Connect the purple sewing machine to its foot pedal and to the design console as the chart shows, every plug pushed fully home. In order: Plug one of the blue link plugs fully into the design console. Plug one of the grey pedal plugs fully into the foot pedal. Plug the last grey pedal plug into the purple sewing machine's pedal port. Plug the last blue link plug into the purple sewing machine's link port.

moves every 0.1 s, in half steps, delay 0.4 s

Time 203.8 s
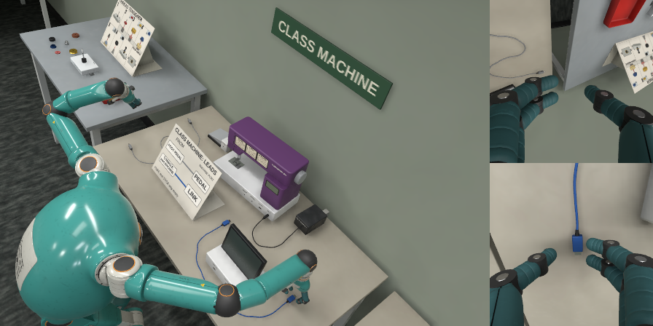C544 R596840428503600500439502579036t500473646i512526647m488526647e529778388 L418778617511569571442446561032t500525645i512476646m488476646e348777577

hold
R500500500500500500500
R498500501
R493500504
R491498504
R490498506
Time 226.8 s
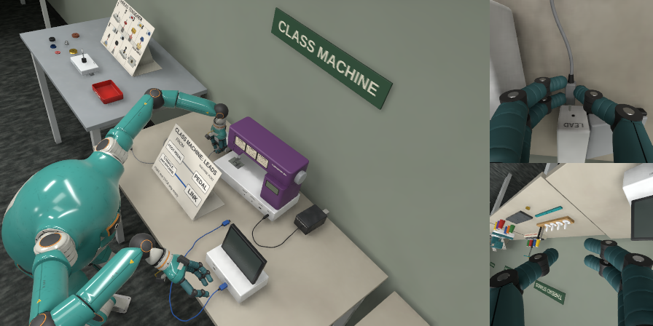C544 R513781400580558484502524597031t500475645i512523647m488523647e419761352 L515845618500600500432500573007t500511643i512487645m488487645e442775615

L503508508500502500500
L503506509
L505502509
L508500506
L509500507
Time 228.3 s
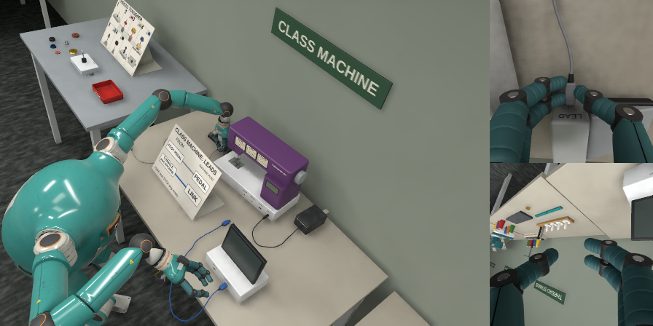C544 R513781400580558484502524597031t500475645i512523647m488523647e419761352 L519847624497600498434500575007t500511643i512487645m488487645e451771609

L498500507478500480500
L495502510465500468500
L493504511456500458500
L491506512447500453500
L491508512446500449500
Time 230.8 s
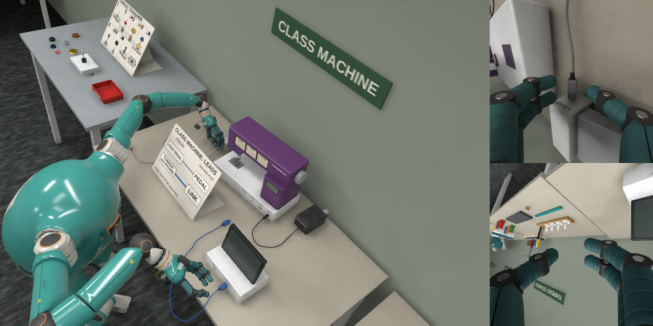C544 R513781400580558484502524597031t500475645i512523647m488523647e419761352 L515843627546570445457571556040t500529645i512472646m488472647e425790622

L511474494551556501500t500510500i500490500m500490500
L515484501547558502500t500503500i500496500m500496500
L522494507544560504500t500511500i500489500m500489500
L526504514542560506500t500517500i500483500m500483500
L535514521539562507500t500524500i500477500m500477500
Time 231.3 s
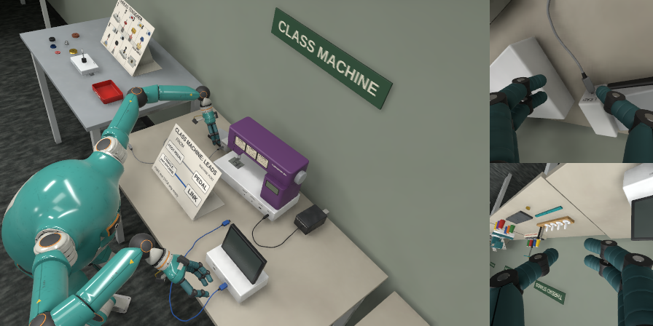C544 R513781400580558484502524597031t500475645i512523647m488523647e419761352 L512832622532589466489539592063t500540645i512461646m488461647e422781622

L544522529536562511500t500524500i500480500m500476499
L550526533531556510500i500487500
L550528533527546510500t500507500i500490499
L537524525517530507500t500503500m500497500
L522516514510518503500i500497500
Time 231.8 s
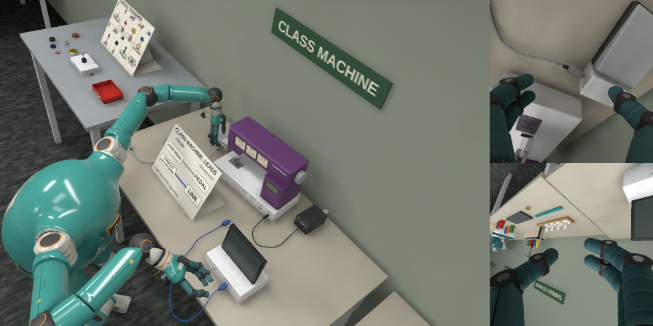C544 R513781400580558484502524597031t500475645i512523647m488523647e419761352 L518832625516598491542501591099t500559646i512443647m488443647e435775617

L511508507t500501500
hold
hold
hold
L500514500501498502500
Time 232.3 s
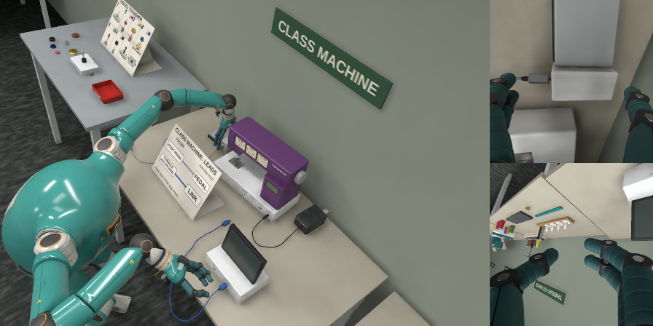C544 R513782400580558484502524597031t500475645i512523647m488523647e420761352 L529838633508599507573490568126t500575646i512426646m488426646e453771608

L499528498501496502500
L499530498
L499524498
L497518499
L499510498
L500504500t500499500
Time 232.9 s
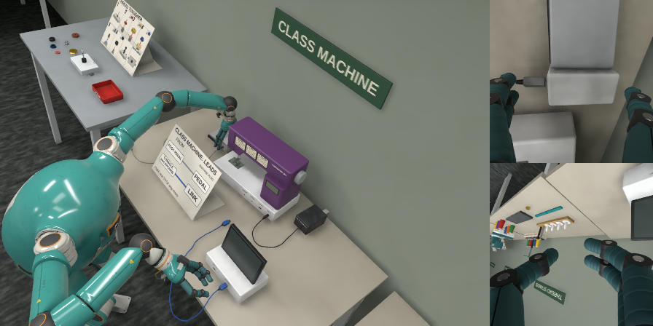C544 R513781400580558484502524597031t500475645i512523647m488523647e419761352 L529841633507599508572489568126t500576646i512426647m488426646e455772606

hold
hold
hold
L499504498
L501508497t500499500
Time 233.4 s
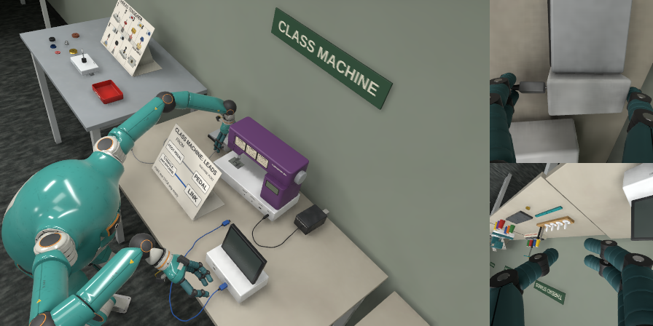C544 R513781400580558484502524597031t500475645i512523647m488523647e419761352 L529845633507599508572489569126t500576645i512426647m488426646e455772606

L501510497
L499508498
Lt500498501
L499504498
Lt500497502
Lt500497501i500505500m500505500
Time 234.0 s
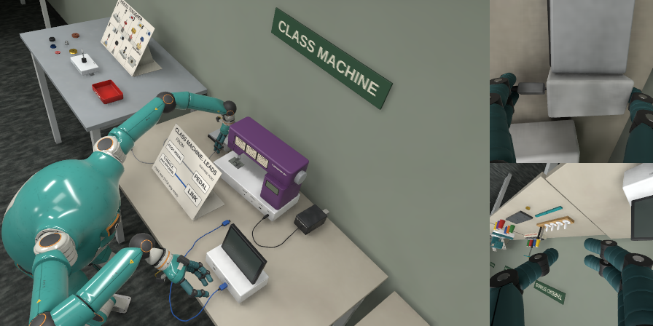C544 R513781400580558484502524597031t500475645i512523647m488523647e419761352 L529847633507599508572489569126t500576645i512426647m488426646e455772606

Lt500497501
Lm500505500
Lt500497501i500499500m500499500
Lt500491503i500503501m500503501
hold
Lt500491503i500505501m500505501
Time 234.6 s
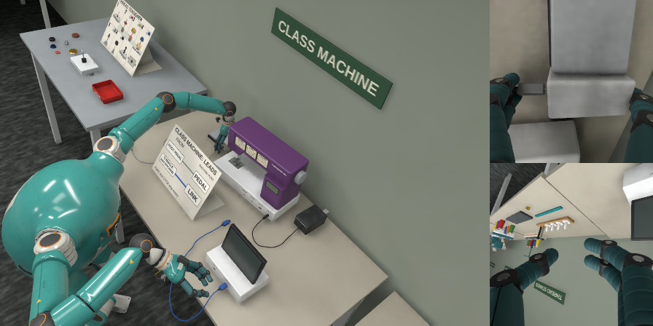C544 R513781400580558484502524597031t500475645i512523647m488523647e419761352 L529847633508599508572489569126t500577644i512431647m488431647e455772606

hold
Lt500492503i500505501m500504501
Lt500491504i500505502m500505502
Lt500489504i500506502
Lt500488504i500507502m500506502
Lt500487504
Lt500486504i500508502m500508502
Lt500486504i500509502
Lt500485504i500510502m500509502
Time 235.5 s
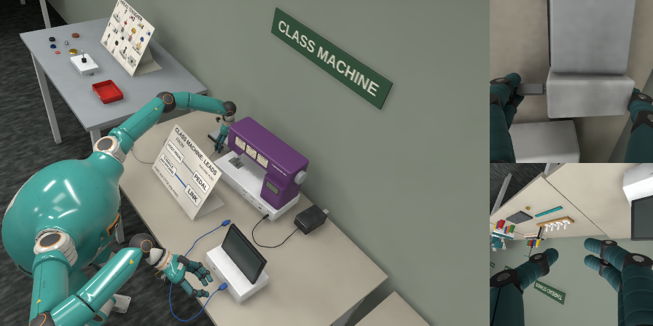C544 R513781400580558484502524597031t500475645i512523647m488523647e419761352 L529847633508599508572489569126t500575645i512431647m488432647e455772606

Lt500485505i500511503m500510502
Lt500484505i500511503m500511502
Lt500483505i500512503
Lt500481505i500512503m500511502
Lt500480506i500513503
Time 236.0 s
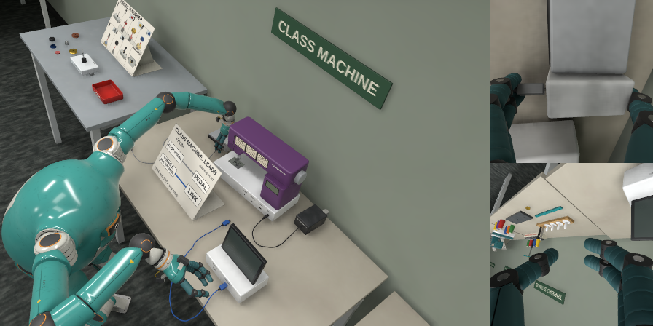C544 R513781400580558484502524597031t500475645i512523647m488523647e419761352 L529847633508599508572489569123t500573645i512432647m488433648e455772606

Lt500479506m500512503
Lt500479505i500514503m500512503
Lt500479505
L497506497t500480505i500511502m500509502
hold
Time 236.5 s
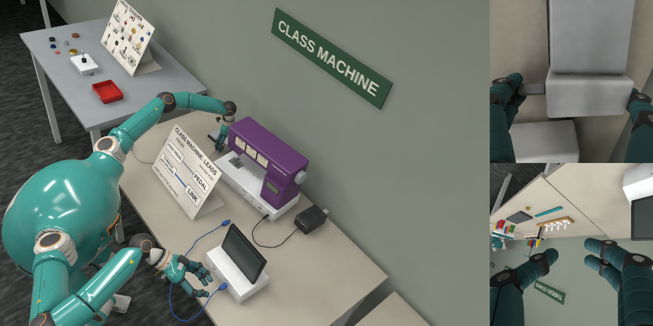C544 R513781400580558484502524597031t500475645i512523647m488523647e419761352 L529847633508599508572489569120t500572646i512434648m488436648e455772606

Lt500481505
Lt500482504i500510502m500508501
Lt500483504i500509502
hold
Lt500484505m500507502
Lt500485505i500508502m500506502
Lt500486504i500507501m500505501
Lm500505501
Lt500484505i500507502m500506502
Lt500485504
hold
Lt500484504i500509502m500507501
Lt500483504i500510502m500508501
Li500511502m500509501
Lt500483505i500510502m500508502
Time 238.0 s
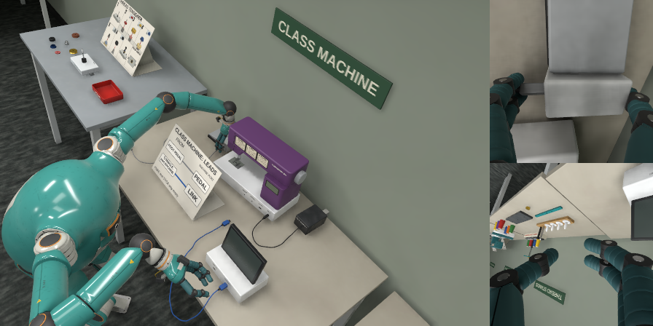C544 R513781400580558484502524597031t500475645i512523647m488523647e419761352 L529847633508599508572488569119t500572646i512435648m488436649e455772606

Lt500484505i500509502m500507502
Lt500485505i500508502m500506502
Lt500485504m500506501
Lt500484504
Lt500483505i500509502m500507502
Lm500507502
hold
Lm500507501
Lt500482504i500510502m500508501
Lt500480505i500511503m500509502
Li500511502m500509502
L497506499t500482505m500508502
Li500511502
Lt500483504i500510502
L497506499
Lt500484504m500508501
hold
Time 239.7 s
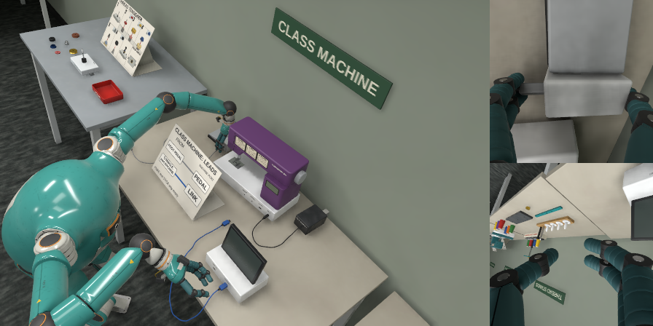C544 R513781400580558484502524597031t500475645i512523647m488523647e419761352 L529847633508599508572489569118t500571646i512435648m488436648e455772606

Lt500485504
Lt500486504i500510502m500507502
Li500509502
L497504499t500493502i500505501m500503501
L500502500t500499500i500501500m500501500
L500500500t500501500i500499500m500499500
L500498500t500502500i500497500m500498500
Lt500503500i500497500m500496500
Li500497501
Lt500502501
hold
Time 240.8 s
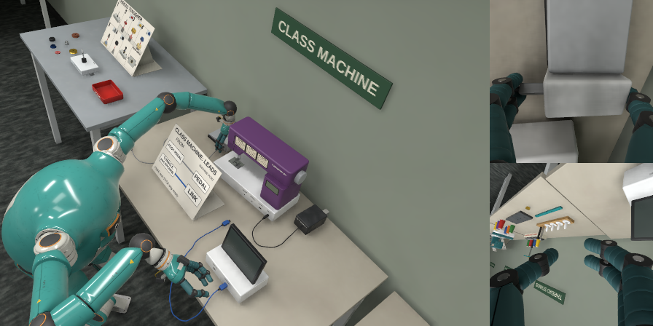C544 R513781400580558484502524597031t500475645i512523647m488523647e419761352 L529847633508599508572489569122t500572645i512433648m488434648e456772606

hold
L500494500t500498501i500501500
L500488500t500497501
L497478499
L497474497
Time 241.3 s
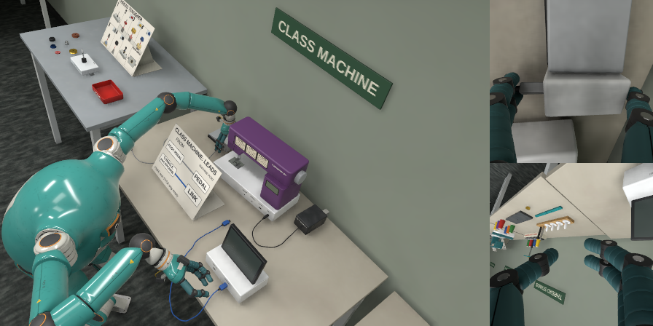C544 R513781400580558484502524597031t500475645i512523647m488523647e419761352 L529846633507599508572489569126t500577645i512429648m488431648e456772606

L499482498t500500499i500498499m500498500
L500494500t500501499i500497498m500497499
Lm500497499
Li500497499m500497499
L500498500
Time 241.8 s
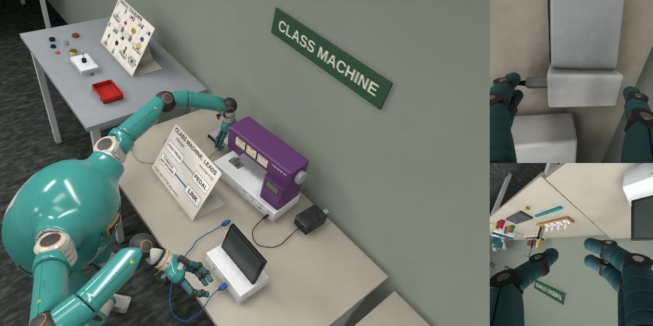C544 R513781400580558484502524597031t500475645i512523647m488523647e419761352 L529842633507599508572489568126t500574646i512430648m488431648e455771606

L497482499
L495460493501498497500
L486432477504500492500
L478408463505500485500
L477392453508500476500
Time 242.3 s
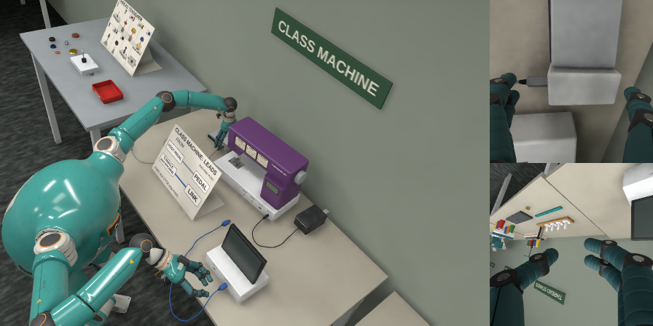C544 R513781400580558484502524597031t500475645i512523647m488523647e419761352 L529841633507599508572489569126t500575646i512426647m488426647e454771606

L476384451512500468500t500495500i500504500m500504500
L478380449516500462500t500488500i500512500m500512500
L479380448518500460500t500488500
L477382447521500458500t500490499i500510499m500511499e472518512
L472384446524500460500t500493500i500510500m500511500e481508507
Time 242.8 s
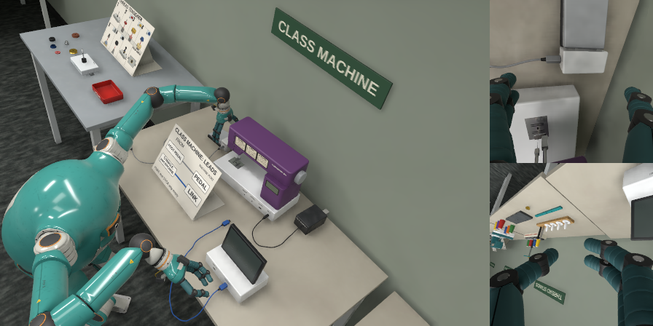C544 R513781400580558484502524597031t500475645i512523647m488523647e419761352 L525818624522597513569475568126t500575645i512426647m488426647e441774615

L469386443525498463500t500494500i500511500m500511500e496494499
L471388442524498466500t500495500i500511500m500511500
L473398448520500472500t500494500i500504500m500504500
L478410455516500479500t500493500i500504500m500504500
L483428464510498486500t500499500i500502500
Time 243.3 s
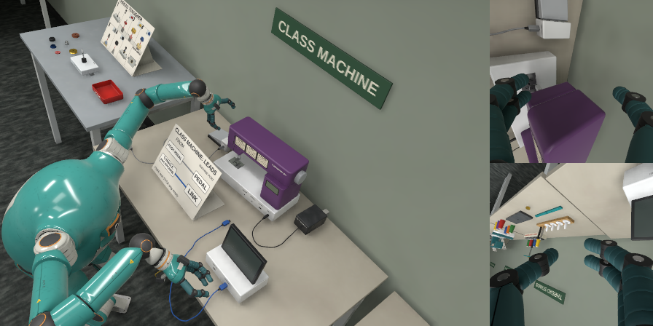C544 R513781400580558484502524597031t500475645i512523647m488523647e419761352 L519786611556577531553439559099t500560646i512443647m488444647e431781620

L488448472506500492500t500493501i500510500m500510500
L493472486t500497500i500501500m500501500
Li500502500m500502500
Lt500499499i500497500m500496500
hold
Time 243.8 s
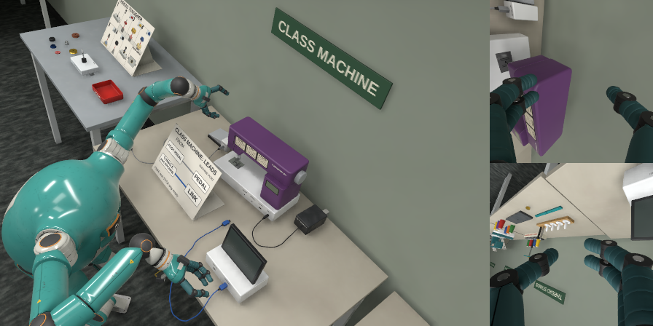C544 R513781400580558484502524597031t500475645i512523647m488523647e420761352 L513761599570558542537421549084t500553646i512451647m488452647e435776617

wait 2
B500500502
B500501508
B499503517
B498504527
B497505536
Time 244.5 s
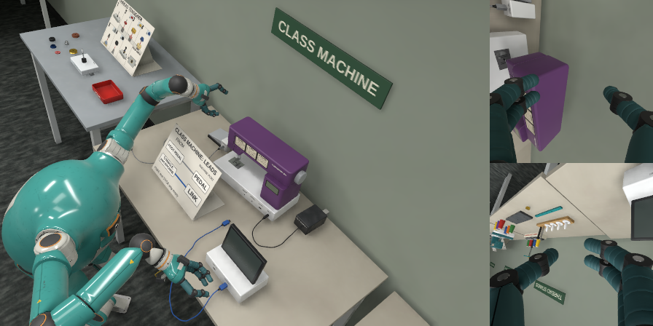C544 R513781400580558484502524597031t500475645i512523647m488523647e420761352 L513759597570558542537420548079t500549645i512453647m488453647e437774616

B497507543
B497508551
B496508558
B496509564
B495510569
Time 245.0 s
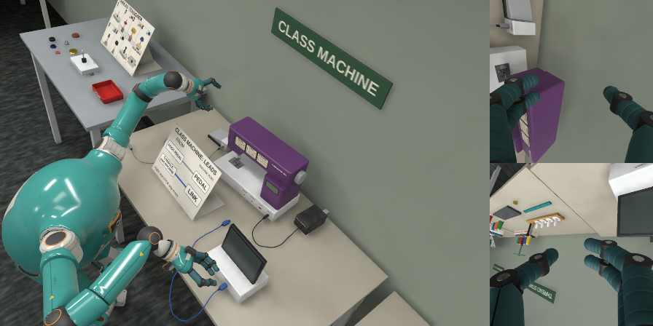C544 R518781412581558490495524597031t500475645i512523647m488523647e429761357 L504759609567558547533420551079t500549645i512453647m488453647e426774622

B495511574
B494512578
B494512581
B494512582
B495512582
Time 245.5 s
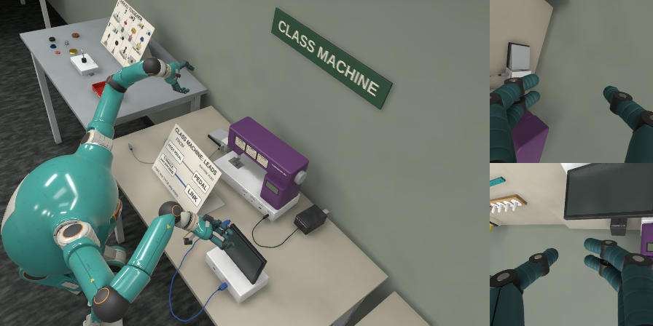C544 R530781448581558508474524593031t500475645i512523647m488523647e455761375 L472759637555558561521420557079t500549645i512453647m488453647e393774633

B494512582
B494511580
B494511578
B495511573
B496510569
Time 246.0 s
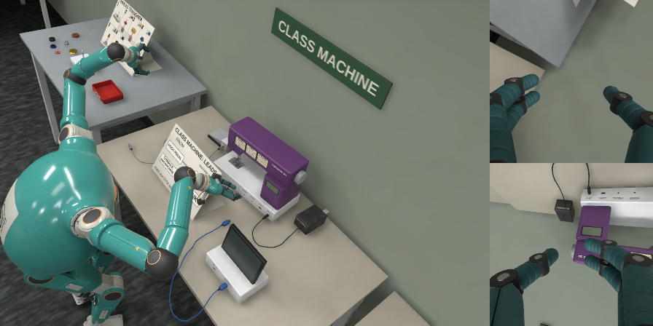C544 R533781500575558532447524581031t500475645i512523647m488523647e483761408 L420759663534558574503420560079t500549645i512453647m488453647e347774635

B496509564
B496508558
B496507550
B497506542
B498505534
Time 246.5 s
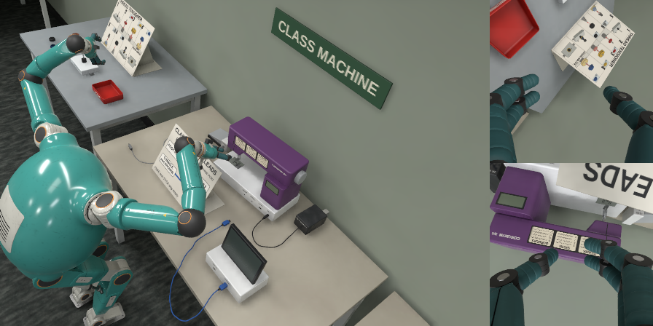C544 R520781548563558552426524563031t500475645i512523647m488523647e499761446 L367759672512558581486420559079t500549645i512453647m488453647e304774625

B499504526
B499503517
B500502508
hold
hold
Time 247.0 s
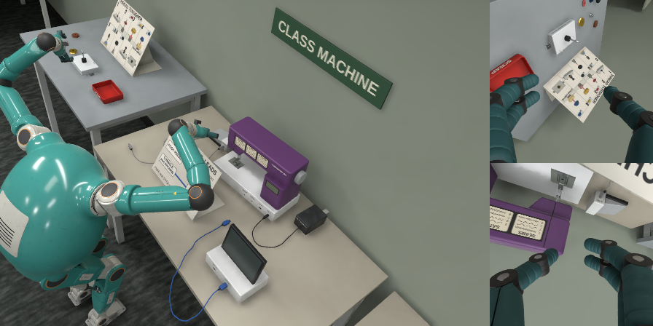C544 R506781575553558562416524549031t500475645i512523647m488523647e503761471 L332759670497558582476420555079t500549645i512453647m488453647e279774612

hold
hold
hold
hold
R472502503493498502500
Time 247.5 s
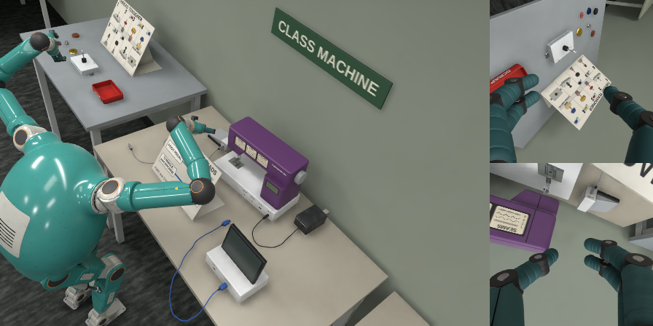C544 R503782580551558564414524546031t500475645i512523647m488523647e503761475 L327759669494558581474420555079t500549645i512453647m488453647e275774610

R439504508487496505500
R414508515482492505500
R399512519475490506500
R390522522468486508500e481464595
R389530527465480508500e473466598
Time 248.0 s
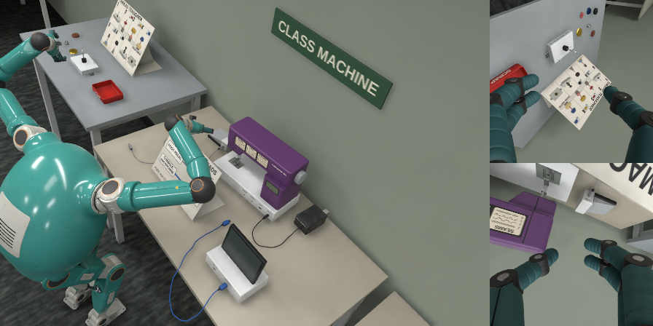C544 R499782580549560563414525544031t500475645i512523647m488523647e503761477 L327759669494558582474420555079t500549645i512453647m488453647e275774610

R393544531463478509500
R398556535465476511500
R405566539465474511500
R412572540465472511500
R416578542465470511500e461524593
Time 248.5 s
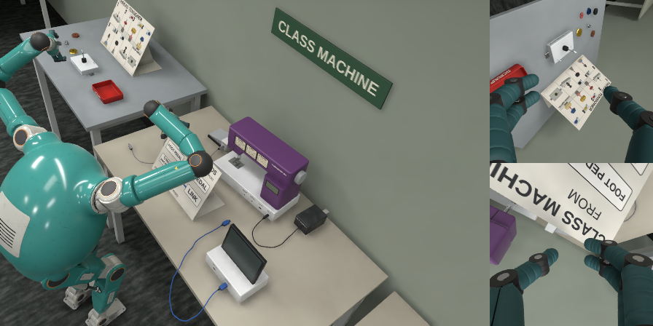C544 R471788586538578550407529525031t500475645i512523647m488523647e499753499 L327759669494558581474420555079t500549645i512453647m488453647e275774610

R419580544466468512500e460532589
R420580546469468512500e455542587
R419582547472470512500e450548585
R418582549476472510500
R418578551479476510500
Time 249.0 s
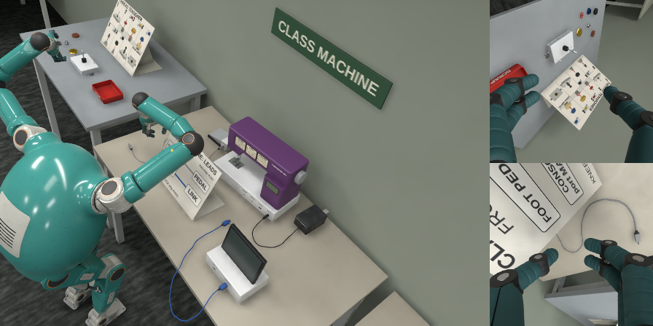C544 R446808596520594528403523491031t500475645i512523647m488523647e490756526 L327759669494558581474420555079t500549645i512453647m488453647e275774610

R416578550483478509500
R419576547486482509500
R434570540490486507500e435546545
R453560529494490506500
R473542516
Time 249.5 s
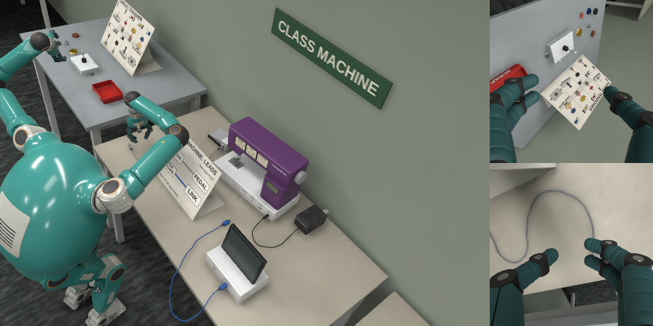C544 R423829609505600506407507463031t500475645i512523647m488523647e474769550 L327759669494558581474420555079t500549645i512453647m488452647e275774610

R490528507501498501500
R497512503
hold
hold
hold
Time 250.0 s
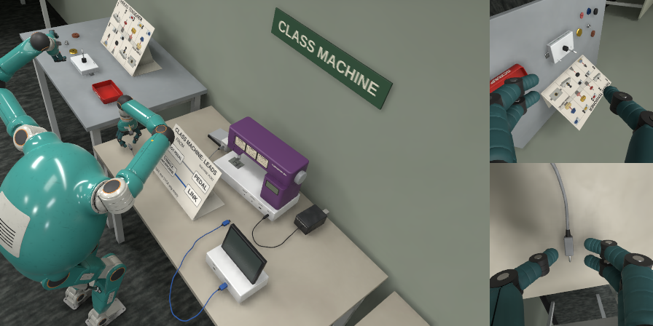C544 R409845616500600499411500454031t500475645i512523647m488523647e459781561 L327759669494558581474420555079t500549645i512453647m488452647e275774610

R501500499
R504502498
R508504497
R511504497
R507506498
R503510500
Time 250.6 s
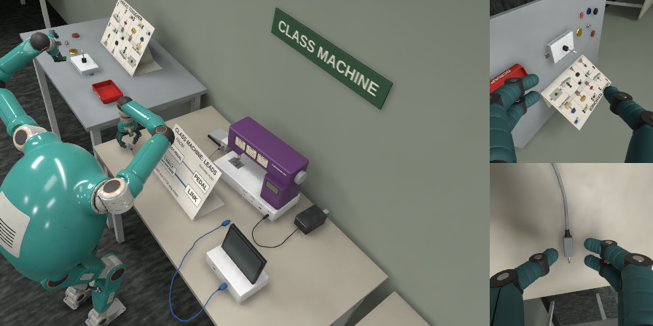C544 R409846616500600500412500453031t500475645i512523647m488523647e459782561 L327759669494558581474420555079t500549645i512453647m488452647e275774610

R500512500
R500512500
R500512500
R500512500
R500510500
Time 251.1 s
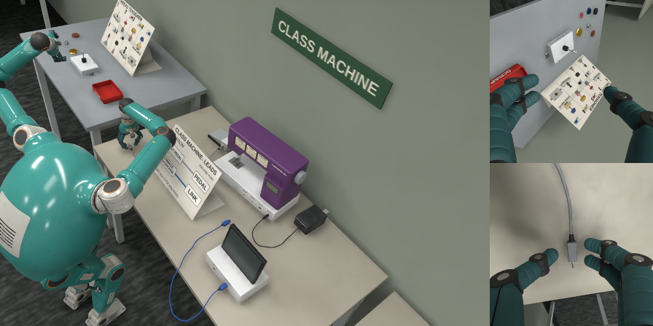C544 R411848616500600500412500453031t500475645i512523647m488523647e460783560 L327759669494558581474420555079t500549645i512453647m488452647e275774610

R500508500
R500508500
R500500500
Ri500501500m500501500
hold
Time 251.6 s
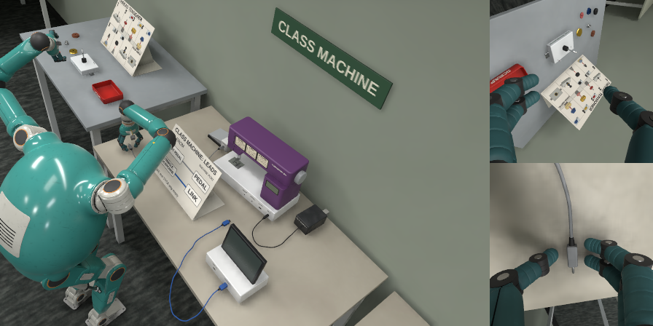C544 R411851616500600500411500453031t500475645i512523647m488523647e460785561 L327759669494558581474420555079t500549645i512453647m488452647e275774610

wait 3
Rt500502500i500498500m500498500
Rt500504500i500495500m500495500
hold
Rt500504500i500495500m500495500
Rt500504500i500496500m500496500
Rt500504499i500497499m500497499
Rt500501500i500499500m500499500
Rt500503499i500497499m500497499
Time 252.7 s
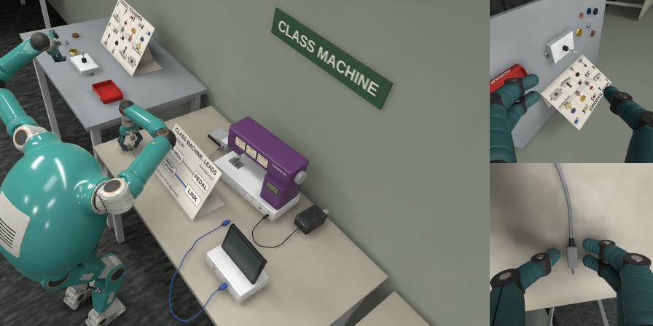C544 R411851616500600500412500453025t500478645i512520647m488521646e460785561 L327759669494558581474420555079t500549645i512453647m488452647e275774610

Rt500500501i500500501m500500501
Rt500503501i500496501m500496501
Rt500503501
Rt500504500i500495500m500495500
R500502500t500505500i500494500m500494500
Rt500501500i500497500m500497500
Rt500509496i500493497m500493497
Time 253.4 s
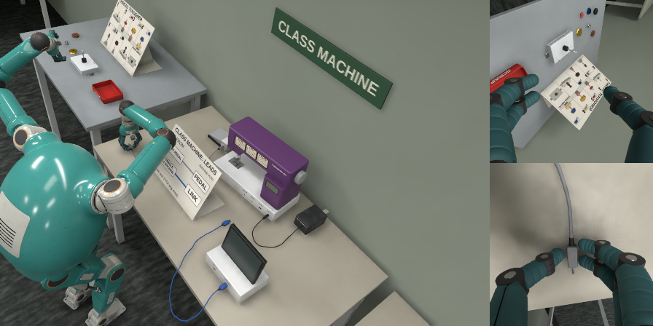C544 R411851616500600500411500453016t500483645i512516647m488516647e460785561 L327759669494558581474420555079t500549645i512453647m488452647e275774610

Rt500518491i500486493m500486493
Rt500526486i500480490m500481490
Rt500524487
Rt500524487
Rt500520490i500484493m500485493
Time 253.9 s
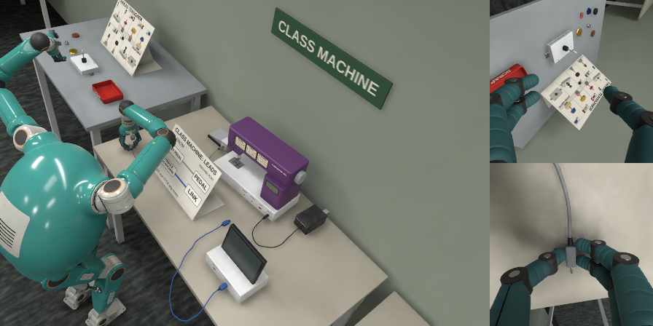C544 R411851616500600500412500453010t500486646i512512647m488512647e460785561 L327759669494558581474420555079t500549645i512453647m488452647e275774610

Rt500517492i500486494m500487495
R504490501
R510476501
R531452505500504500500
R555430511500506500500
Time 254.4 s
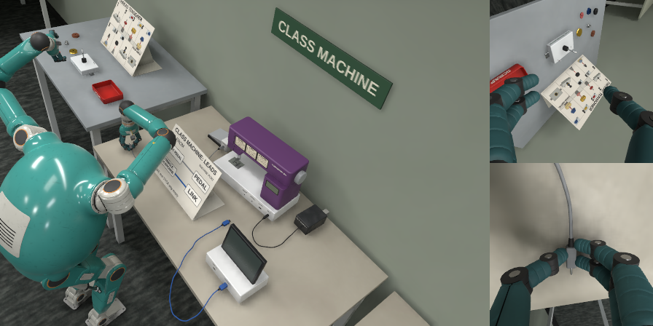C544 R411851616500600500411500453007t500488645i512511647m488511646e460785561 L327759669494558581474420555079t500549645i512453647m488452647e275774610

R578418517500508500500
R591418515500512500500
R599420515500514500500e529458475 Le500500500
R602426515499516499500e523462475
R606434513499518499500e519466477
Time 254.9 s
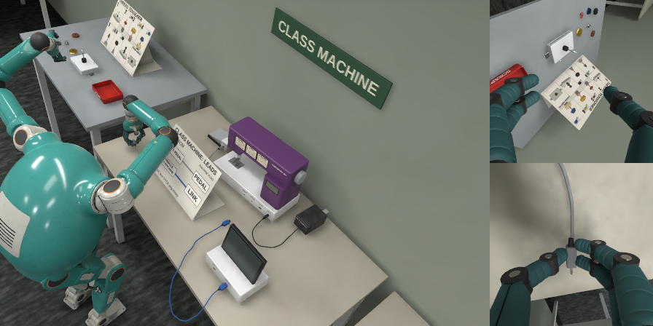C544 R418841617500600500410500456007t500487645i512512647m488511647e464780559 L327759669494558581474420555079t500549645i512453647m488452647e275774610

R611444509500520500500e522474477
R617458502501524499500
R620474493500528497500
R618492480499530499500
R611508468500532500500
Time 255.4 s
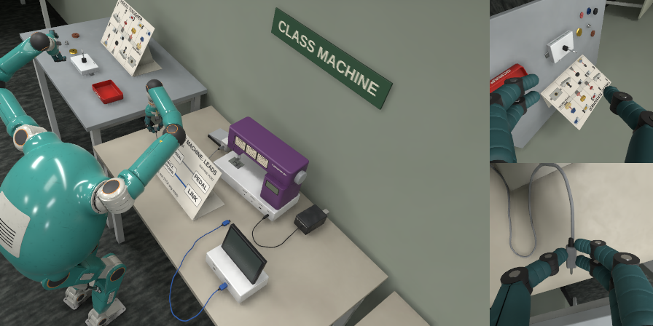C544 R444821621500600500405500468007t500487645i512512647m488511647e471771552 L327759669494558581474420555079t500549645i512453647m488452647e275774610

R605514451500534500500
R598514441500532497500e559504438
R592508430500530497500e558494428
R590502420500530500500e558496422
R587492415500528500500e550492418
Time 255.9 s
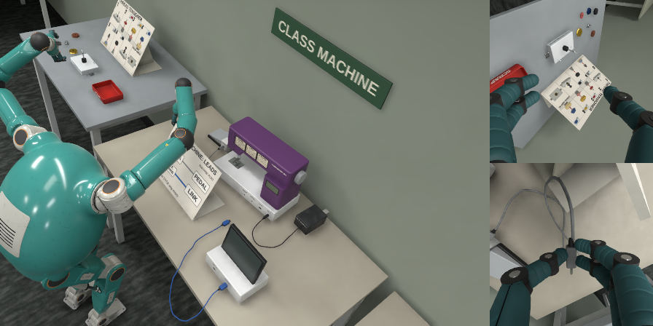C544 R475815618500600500400500494007t500487645i512512647m488511647e481770544 L327759669494558581474420555079t500549645i512453647m488452647e275774609

R584488412500524500500
R580484410499522501500
R577482411499522501500
R576486409499522499500
R573488409499522499500e518494423
